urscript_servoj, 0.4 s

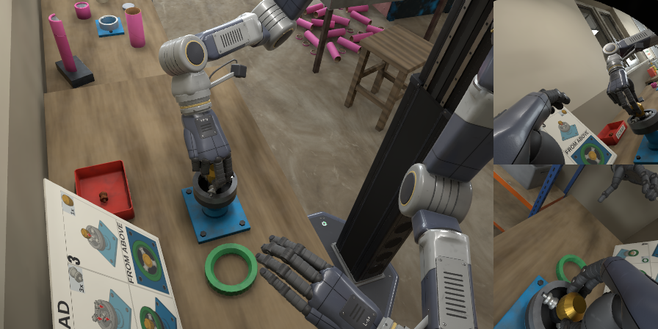R joints 23 31 -55 80 59 -82 -65, 428 -6 138, 0 0 -100, -12 99 0, 29, tips 15 25 124, 24 68 125, 6 68 125, -10 41 57, -22 41 52. L joints 41 12 17 75 80 -115 -87, 387 280 206, 32 -69 -65, -44 51 -74, 96, tips 15 26 114, 21 -121 115, 4 -121 116, -13 -121 112, -29 -118 92. Torso joints 729. Base. Camera 578 496 761, -26 -61 -75, -94 33 6
servoj([0.3937, 0.5479, -0.9660, 1.3912, 1.0260, -1.4248, -1.1316]) # right
rq_move(179) # right
set_thumb([0.015, 0.025, 0.124]) # right
set_index([0.024, 0.068, 0.125]) # right
set_middle([0.006, 0.068, 0.125]) # right
set_ring([-0.010, 0.041, 0.057]) # right
set_little([-0.022, 0.041, 0.052]) # right
servoj([0.7096, 0.2164, 0.2898, 1.3095, 1.4014, -2.0089, -1.5266]) # left
rq_move(0) # left
set_thumb([0.015, 0.026, 0.114]) # left
set_index([0.021, -0.121, 0.115]) # left
set_middle([0.004, -0.121, 0.116]) # left
set_ring([-0.013, -0.121, 0.112]) # left
set_little([-0.029, -0.118, 0.092]) # left
set_torso([0.729])
set_base([0.000, 0.000, 0.0000])

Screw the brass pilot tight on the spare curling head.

servoj([0.4563, 0.1961, -0.9460, 1.7112, 0.3629, -1.2080, -0.3245]) # right
rq_move(218) # right
set_thumb([0.018, 0.050, 0.116]) # right
set_index([0.022, 0.057, 0.122]) # right
set_middle([0.006, 0.055, 0.120]) # right
set_ring([-0.011, 0.043, 0.055]) # right
set_little([-0.022, 0.042, 0.051]) # right
servoj([0.7090, 0.2173, 0.2893, 1.3081, 1.4005, -2.0073, -1.5273]) # left
set_thumb([0.015, 0.027, 0.114]) # left
set_index([0.022, -0.121, 0.115]) # left
set_base([0.000, 0.000, 0.0001])
